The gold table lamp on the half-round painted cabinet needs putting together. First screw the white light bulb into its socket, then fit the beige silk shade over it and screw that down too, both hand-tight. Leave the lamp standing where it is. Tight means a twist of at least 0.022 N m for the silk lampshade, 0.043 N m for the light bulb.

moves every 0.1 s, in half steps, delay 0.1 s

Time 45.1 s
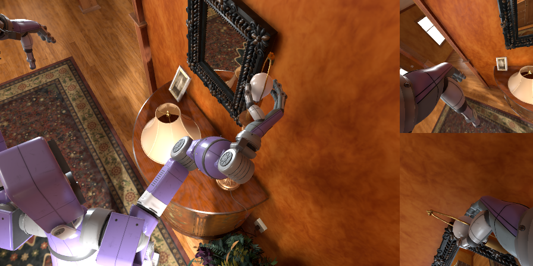C560 R544633368489474596599501512055t515511625i521581626m504582625r487577622e495706353 L380650411500600500481500402096t515512623i521394624m504394625r487393622e343662359

R486500504500568500500
R488500505500570500500
R489500507500570500500
R491500508500568500500e485534506
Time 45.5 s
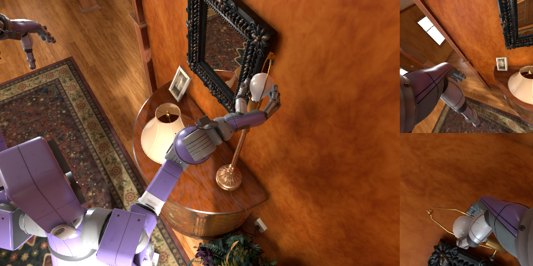C560 R543633368537475589592501462055t515511625i521581626m504582625r487577622e488716358 L380650411500600500481500402096t515512623i521394624m504394625r487393622e343662359

R490500510501570498500t501507499e492524502
R493500508499552497500t500503500i500498500
R495500504499524497500t500499500i500501500m500501500
R500500500500506500500r500501500
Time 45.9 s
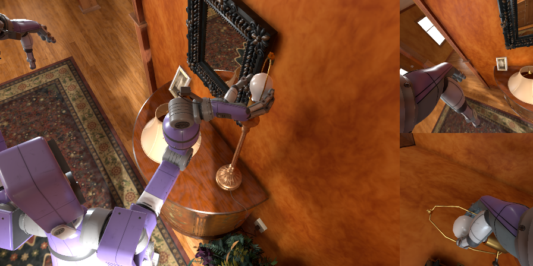C560 R543633369572475564566500425055t515512625i521581626m504582625r487577622e486721359 L380650411500600500481500402096t515512623i521394624m504394625r487393622e343662359

R500500500t500498500i500501500m500502500r500502500
Rt500498500i500502500m500503500r500503500
Rt500497500i500504500m500504500r500504500
Rt500496500i500506500m500505500r500510500
